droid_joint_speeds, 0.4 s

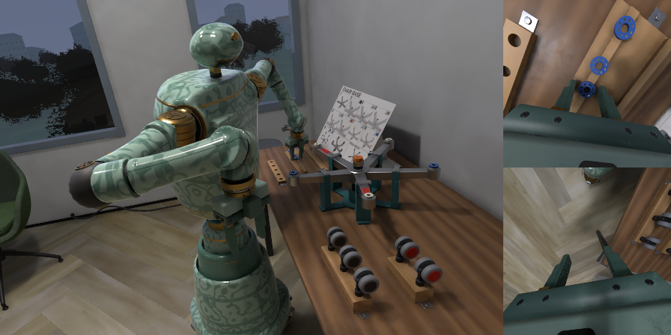R joints 86 89 -67 118 -128 122 -169, 370 -442 300, 0 0 -100, 42 91 0, 63. L joints 65 108 -119 109 77 -43 -12, 114 580 25, -13 11 -99, 61 79 1, 42. Torso joints 299. Base. Camera 684 -954 737, -44 80 -41, 90 42 -13

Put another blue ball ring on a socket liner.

[0.00, 0.00, 0.00, 0.00, 0.00, 0.00, 0.00, 0.43, 0.00, 0.00, -0.01, -0.01, 0.01, 0.03, -0.03, 1.00, 0.000, 0.000, 0.000, 0.000]
